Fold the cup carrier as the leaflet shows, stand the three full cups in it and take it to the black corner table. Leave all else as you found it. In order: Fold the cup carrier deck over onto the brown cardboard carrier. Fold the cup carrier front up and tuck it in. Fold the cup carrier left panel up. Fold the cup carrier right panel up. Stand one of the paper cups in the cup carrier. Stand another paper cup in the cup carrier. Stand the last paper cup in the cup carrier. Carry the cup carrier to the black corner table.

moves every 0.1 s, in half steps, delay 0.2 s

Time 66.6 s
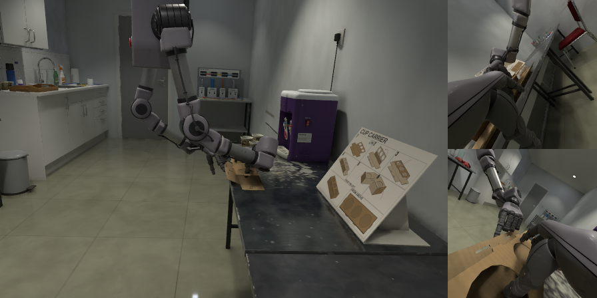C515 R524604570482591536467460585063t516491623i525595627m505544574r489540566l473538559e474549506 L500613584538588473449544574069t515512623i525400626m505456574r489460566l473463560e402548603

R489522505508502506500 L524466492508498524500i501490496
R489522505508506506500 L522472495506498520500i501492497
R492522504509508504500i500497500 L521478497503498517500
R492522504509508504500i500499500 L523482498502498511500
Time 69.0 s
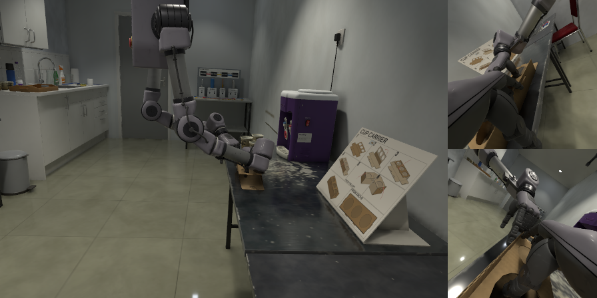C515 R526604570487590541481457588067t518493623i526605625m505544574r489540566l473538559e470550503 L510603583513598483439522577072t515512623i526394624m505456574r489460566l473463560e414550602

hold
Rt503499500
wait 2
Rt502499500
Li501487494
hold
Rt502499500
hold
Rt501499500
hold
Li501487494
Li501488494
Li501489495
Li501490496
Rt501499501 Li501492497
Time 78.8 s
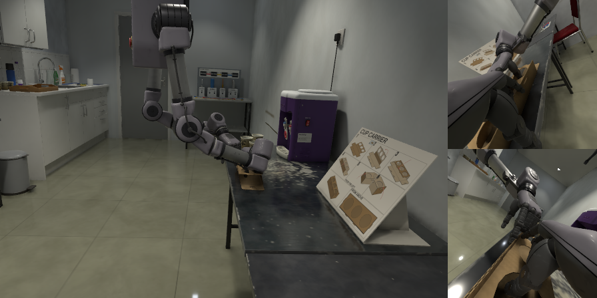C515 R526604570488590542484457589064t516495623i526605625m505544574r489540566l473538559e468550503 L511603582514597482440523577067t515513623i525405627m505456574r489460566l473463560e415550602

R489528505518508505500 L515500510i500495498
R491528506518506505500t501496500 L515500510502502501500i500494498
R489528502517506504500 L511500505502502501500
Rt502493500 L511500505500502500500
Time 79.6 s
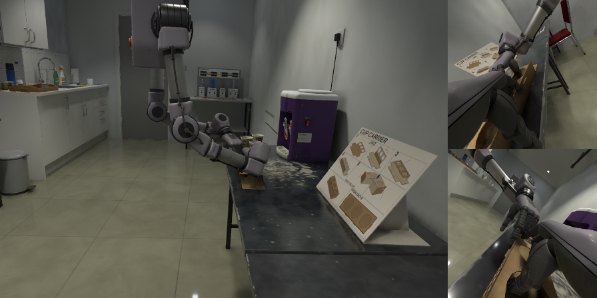C515 R527604570491587548492451587059t514500624i526604625m505544574r489540566l473538559e466550501 L514603584513597480446523581066t515513623i525407627m505456574r489460566l473463560e420551605

Rt506492499 Lm500500501
L507498504
Rt506491499
Rt507491499 Li500493499
Lm500500499
Rt507491499
Rt507491499 Li501493498
Rt507491499 Li501492498
Li501491497
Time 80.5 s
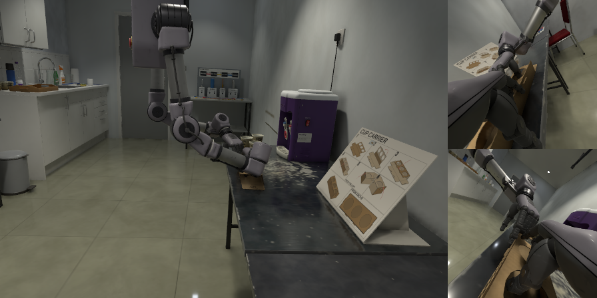C515 R527604570491587548491451587059t515500624i526604625m505544574r489540566l473538559e467550502 L514603584512597481446523581066t515513623i525406627m505456574r489460566l473463560e420551605

Rt508491499
Li501491497
Li501490498
Li501491498
hold
Rt508492499
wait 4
Rt509492500
hold
hold
Li501492498
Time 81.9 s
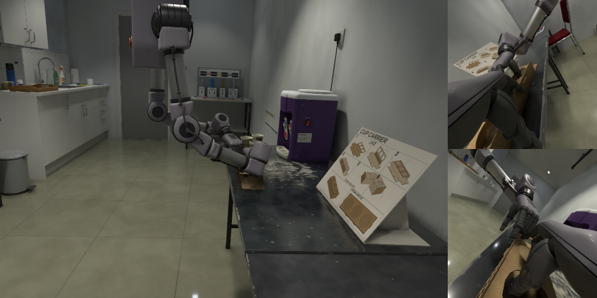C515 R527603570492587548491451587059t516499624i526604625m505544574r489540566l473538559e467550502 L514603584512597481446523581066t515513623i525406627m505456574r489460566l473463560e420551606

hold
hold
hold
hold
hold
hold
hold
Li501493498
hold
hold
hold
Li501493499
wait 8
Li501493498
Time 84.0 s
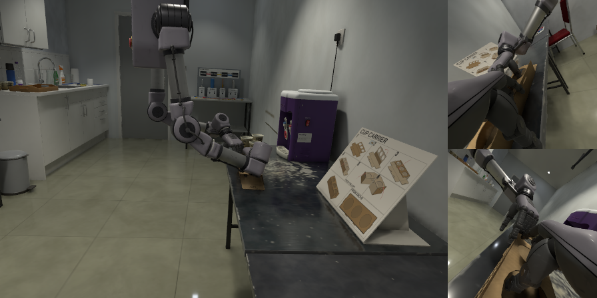C515 R527603570492587548491451587059t517500625i526604625m505544574r489540566l473538559e467550502 L514603584512597481446523581066t515513623i525407627m505456574r489460566l473463560e420551605

hold
Rt508492498
hold
Li501493499
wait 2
Li501493498
hold
Li501492498
hold
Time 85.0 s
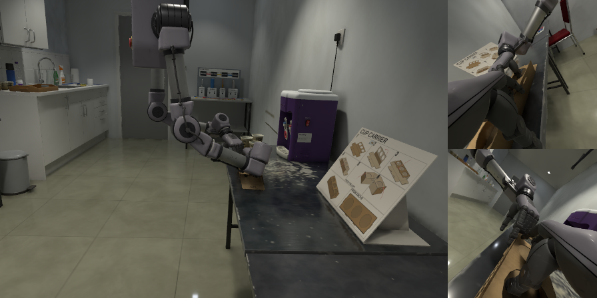C515 R527604570492587548491451587059t517499623i526604625m505544574r489540566l473538559e467550502 L514603584512597481446523581066t515513623i525407627m505456574r489460566l473463560e420551605

hold
hold
hold
hold
hold
Rt507492500
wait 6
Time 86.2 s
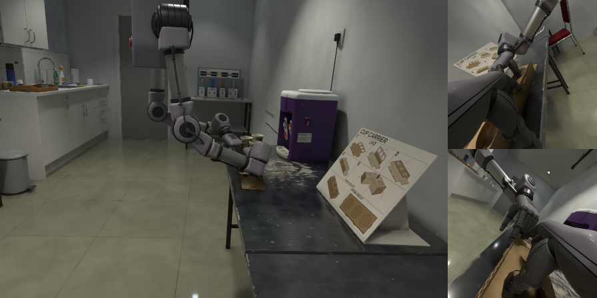C515 R527603570491587548491451587059t517500625i526604625m505544574r489540566l473538559e467550502 L514603584512597481446523581066t515513623i525407627m505456574r489460566l473463560e420551605

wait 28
Li501493498
hold
hold
Li500494499
Li501493499
hold
hold
hold
hold
hold
hold
Li501493498
hold
hold
hold
Li501493499
hold
hold
Li501493498
hold
Li501492498
hold
hold
hold
hold
hold
hold
hold
hold
hold
hold
hold
hold
hold
hold
hold
Li501493498
hold
Li501493499
Li500494499
hold
Li500493498
hold
hold
hold
hold
hold
hold
hold
hold
hold
hold
hold
hold
hold
Li501493499
hold
hold
hold
Li501492498
hold
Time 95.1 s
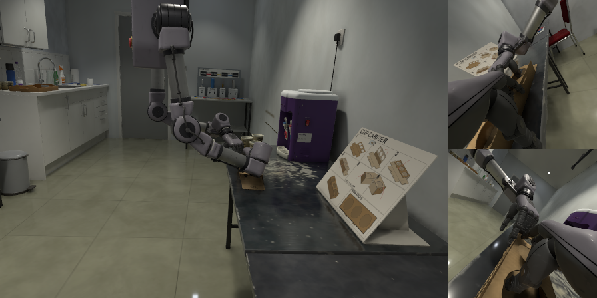C515 R527603570491587548491451587059t517500625i526604625m505544574r489540566l473538559e467550502 L514603584512597481446523581066t515513623i525406627m505456574r489460566l473463560e420551605

Li501491498
hold
Li501490497
hold
Li501489497
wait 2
R484528506508502506500 L499498502
R486528507507502504500 L492498504500496500500
R488526507505502503500 L485498505500498500500i501491498
R488526507505502503500 L480498506i501493498
R490524508505502503500t504492499 L477500506i500497499
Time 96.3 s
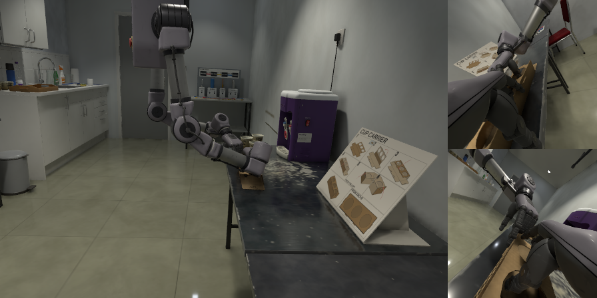C515 R528603570492588547491452587059t518499625i526604625m505544574r489540566l473538559e467550502 L513603585513597481446523581069t515513623i525402626m505456574r489460566l473463560e419551606

R488522507505502503500 L477504506499502502500i500499500
R489522505t501492499 L483504503i500499500
R488522504t500493499
R489522502506500502500t499494499
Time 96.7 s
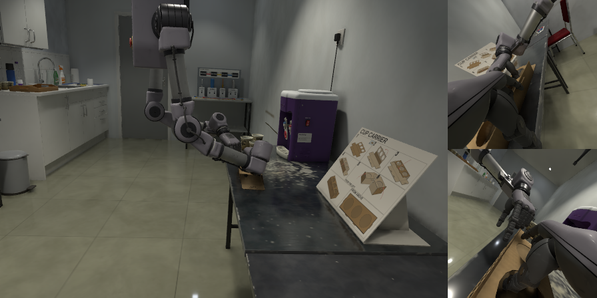C515 R528604571492589546492454588061t521498625i526604625m505544574r489540566l473538559e467550502 L510603585513597481447523581071t515512623i526395625m505456574r489460566l473463560e416551606

Rt498494499 L494502501
R488522504t498494499
Rt497494499
Rt496494499
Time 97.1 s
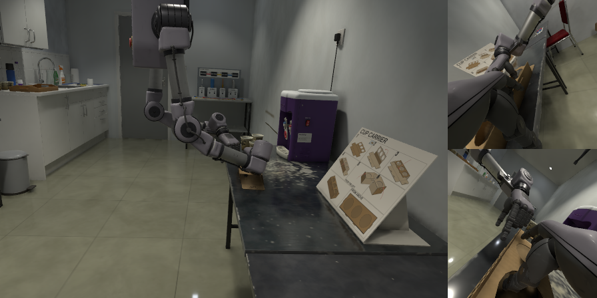C515 R528604571491589545491454588060t520498625i526604625m505544574r489540566l473538559e467550502 L509603585512597481447523581070t515512623i526398625m505456574r489460566l473463560e416551606

hold
Rt496494499
Rt496494498
Rt495494498
hold
Rt495494499
Rt495494499
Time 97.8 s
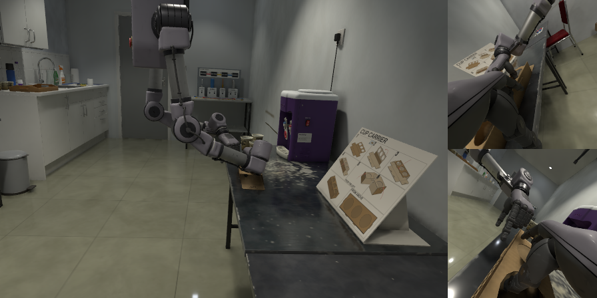C515 R528604570491589545492454589060t518498624i526604625m505544574r489540566l473538559e467550502 L509603585512597481447523581070t515512623i526398625m505456574r489460566l473463560e416551606

hold
Rt494494499
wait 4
Rt494494499
hold
hold
hold
Rt493495498
hold
hold
Rt494495499
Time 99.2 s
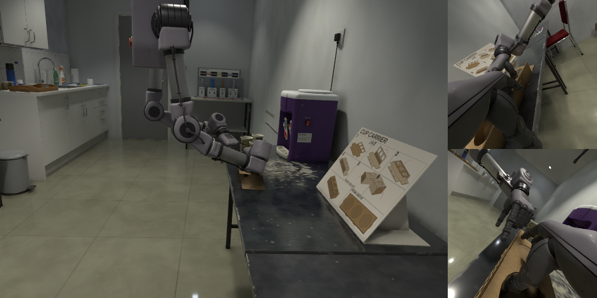C515 R528604570491589545492454589060t517499624i526604625m505544574r489540566l473538559e467550502 L509603585512597481447523581071t515512623i526397625m505456574r489460566l473463560e416551606

hold
hold
hold
hold
Rt494495499
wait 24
L497492501502496501500
L498482499502492501500
L501470496500488500500
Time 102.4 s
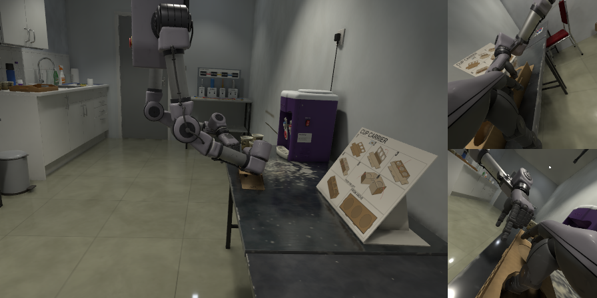C515 R528604570491589545492454589060t517499624i526604625m505544574r489540566l473538559e467550502 L509603585512597481446522581071t515512623i526397625m505456574r489460566l473463560e416551606

L504468493500486500500
L515476491500484500500
L525492490500484500500
L523510494500488500500
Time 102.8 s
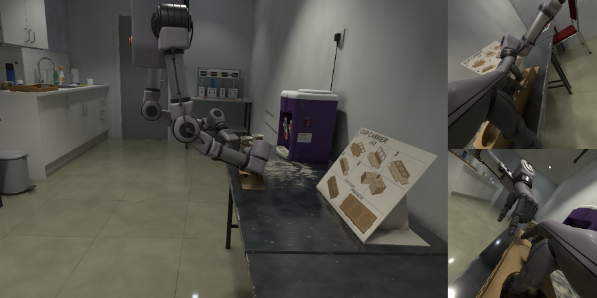C515 R527604570491589545492454589060t516499624i526604625m505544574r489540566l473538559e467550502 L510597584514597482439522576071t515512623i526397625m505456574r489460566l473463560e414550604

L513522499
L503524502
L501520503
L493516503
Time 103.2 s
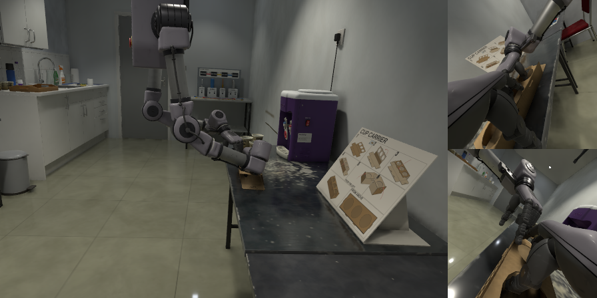C515 R527604570491589545493454589060t516499624i526604625m505544574r489540566l473538559e467550502 L514600582515597483434522572071t515512623i526397625m505456574r489460566l473463560e416550600

L486510503
L481508504i500498499
Rt494495499 L477508502500500500500
L476508501
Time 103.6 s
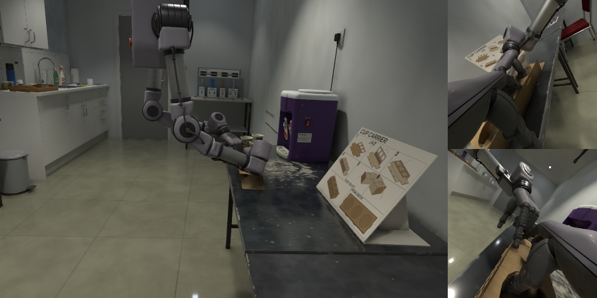C515 R528604570491589545493454589060t517499624i526604625m505544574r489540566l473538559e467550502 L513602583515597483434523572072t515512623i526394624m505456574r489460566l473463560e415550601

L477504502i500499500
L482502505
L485502505i500497499
L486502503
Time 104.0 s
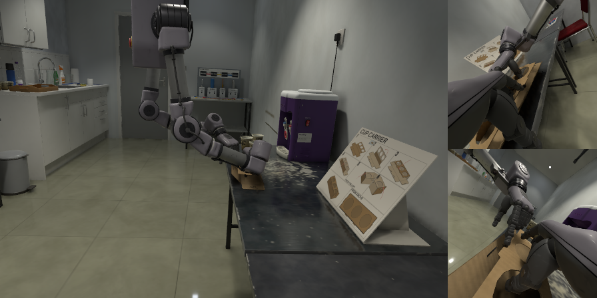C515 R527604570491589545492454589060t516499624i526604625m505544574r489540566l473538559e467550502 L509603582515597483434523572071t515512623i526396625m505456574r489460566l473463560e412549600

L487500501
hold
Li500501500
hold
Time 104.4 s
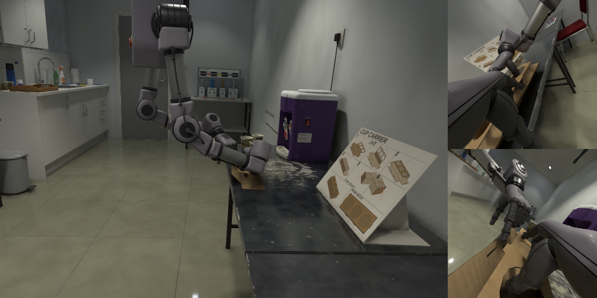C515 R527604570491589545492454589060t516499624i526604625m505544574r489540566l473538559e467550502 L507603582515597483434523572072t515512623i526394624m505456574r489460566l473463560e409549600

hold
Ri500502499
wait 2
L499500504
Rt495495499
Ri500504499
hold
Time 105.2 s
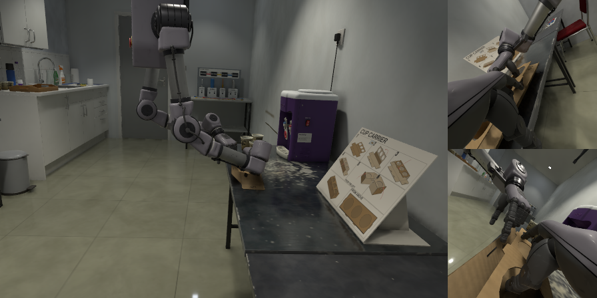C515 R527604570491589545492454589060t516499624i526603625m505544574r489540566l473538559e467550502 L507603583515597483434523572071t515512623i526396624m505456574r489460566l473463560e409549601

hold
hold
hold
hold
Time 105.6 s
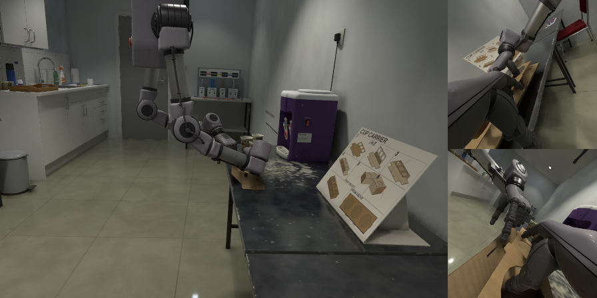C515 R528604570491589545492454589061t516499624i526607624m505544574r489540566l473538559e467550502 L507603583515597483434523572071t515512623i526396624m505456574r489460566l473463560e409549601

Ri500499500
hold
Ri500498501
hold
Ri500497501
hold
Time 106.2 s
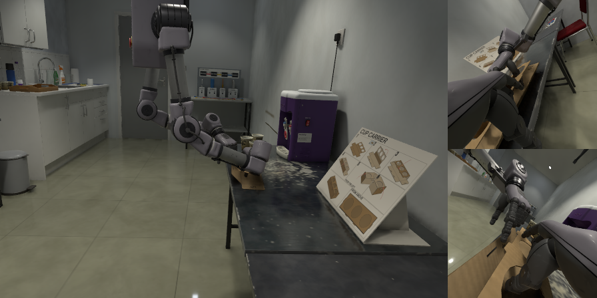C515 R528604570491589545492454589061t516499624i526607624m505544574r489540566l473538559e467550502 L507603583515597483434523572071t515512623i526396624m505456574r489460566l473463560e409549601

Ri500497501
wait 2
Ri500497501
hold
Ri500497501
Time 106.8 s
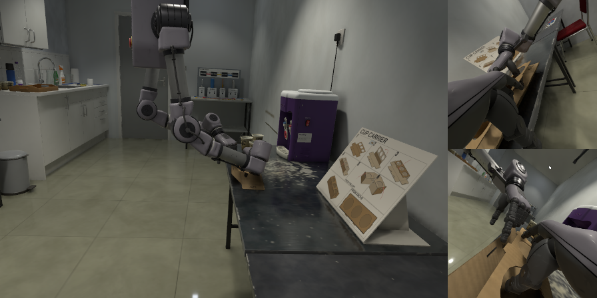C515 R528604570491589545492454589061t516499624i526605625m505544574r489540566l473538559e467550502 L507603583515597483434523572071t515512623i526396624m505456574r489460566l473463560e409549601

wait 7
Ri500497500
hold
Ri500497500
Ri500496501
Ri500495502
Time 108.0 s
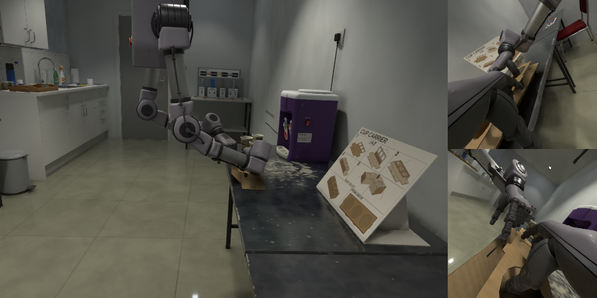C515 R528604570491589545492454589060t516499624i526603624m505544574r489540566l473538559e467550502 L507603583515597483434523572071t515512623i526396624m505456574r489460566l473463560e409549601

Ri499493502
Ri499492502
Ri499492502
hold
Ri500495501
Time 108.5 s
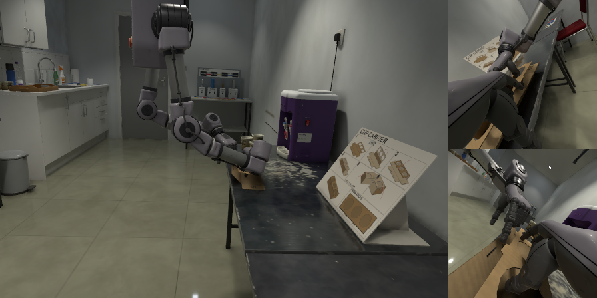C515 R528604570491589545492454589058t516499624i525599626m505544574r489540566l473538559e467550502 L507603583515597483434523572071t515512623i526396624m505456574r489460566l473463560e409549601

hold
hold
hold
R495522504
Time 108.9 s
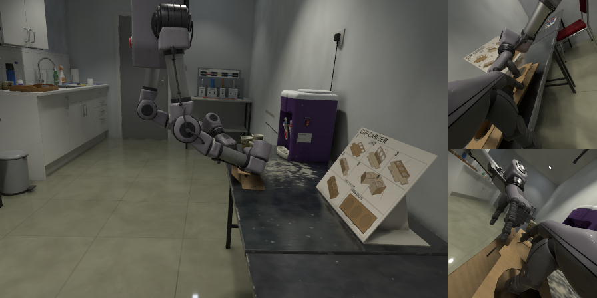C515 R528604570491589545492454589055t517499624i525595627m505544574r489540566l473538559e467550502 L507603583515597483434523572071t515512623i526396624m505456574r489460566l473463560e409549601

hold
hold
Ri500498500
Ri500499500
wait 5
Ri500498500
Ri500498501
hold
Ri500497501
Ri500498500
Ri500499500
hold
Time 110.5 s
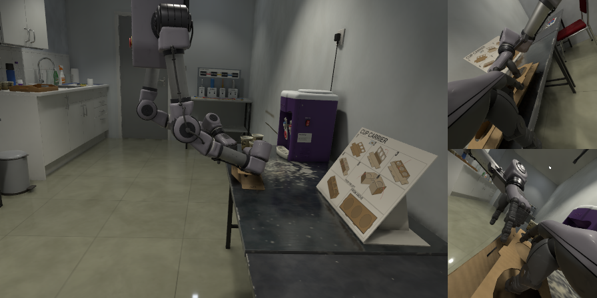C515 R528604570491589545493454589055t517499624i525595627m505544574r489540566l473538559e467550502 L507603583515597483434523572071t515512623i526396624m505456574r489460566l473463560e409549601

R494522506507500500500i500501500
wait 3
Ri500501499
hold
hold
Ri500501500
Ri500499501
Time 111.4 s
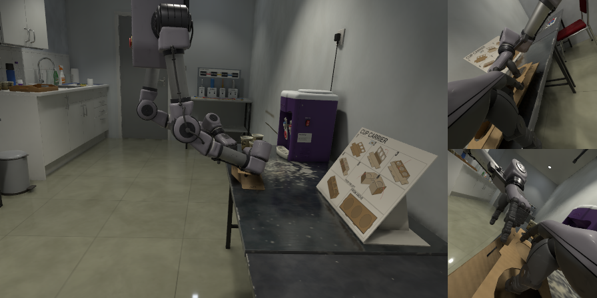C515 R528604570491589545493454589056t517499624i525596626m505544574r489540566l473538559e467550502 L507603583515597483434523572071t515512623i526396624m505456574r489460566l473463560e409549601

hold
hold
Ri500498500
hold
Ri500499500
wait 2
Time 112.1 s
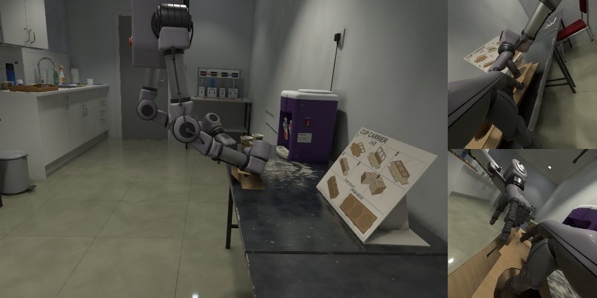C515 R528604570491589545493454589056t517499624i525596626m505544574r489540566l473538559e467550502 L507603583515597483434523572071t515512623i526396624m505456574r489460566l473463560e409549601

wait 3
Ri500498500
hold
hold
Ri500498501
hold
Ri500497501
hold
Ri500498500
hold
Ri500499500
hold
hold
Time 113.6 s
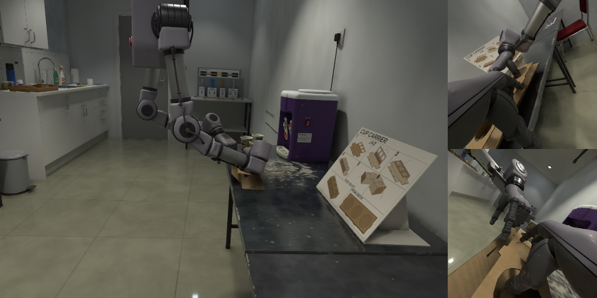C515 R528604570491589545493454589056t517499624i525595627m505544574r489540566l473538559e467550502 L507603583515597483434523572071t515512623i526396624m505456574r489460566l473463560e409549601

Ri500499500
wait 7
Ri500498500
Ri500498501
Ri500497501
hold
hold
Ri500498500
Ri500499500
hold
hold
Ri500499500
Ri500499500
Ri500500501
hold
hold
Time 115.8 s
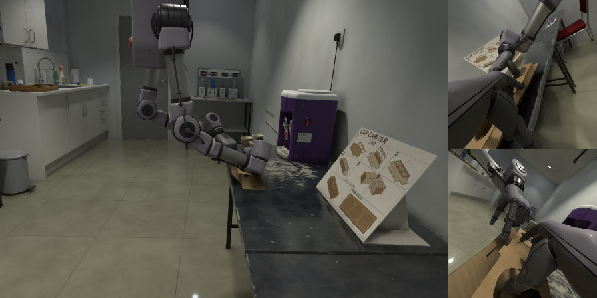C515 R528604570491589545493454589055t517499624i525595627m505544574r489540566l473538559e467550502 L507603583515597483434523572071t515512623i526396624m505456574r489460566l473463560e409549601

Ri500500499
Ri500501499
Ri500503499
hold
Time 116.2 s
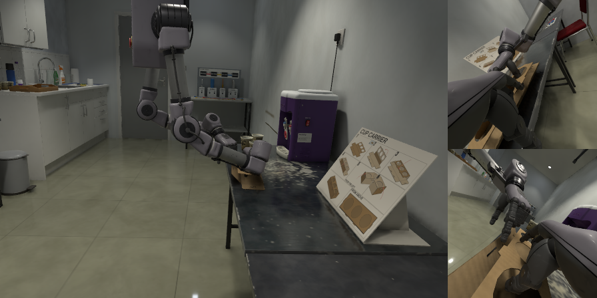C515 R528604570491589545493454589056t517499624i525595627m505544574r489540566l473538559e467550502 L507603583515597483434523572071t515512623i526396624m505456574r489460566l473463560e409549601

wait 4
Ri500499500
hold
hold
Ri500499500
hold
Ri500498500
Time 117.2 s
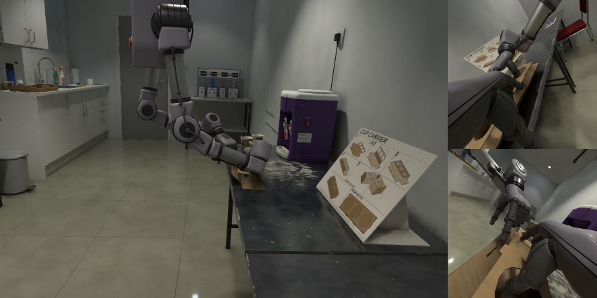C515 R528604570491589545493454589057t517499624i525598626m505544574r489540566l473538559e467550502 L507603583515597483434523572071t515512623i526396624m505456574r489460566l473463560e409549601

Ri500498501
Ri500497501
Ri500496501
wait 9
Ri500497500
hold
Ri500497501
Ri500497501
hold
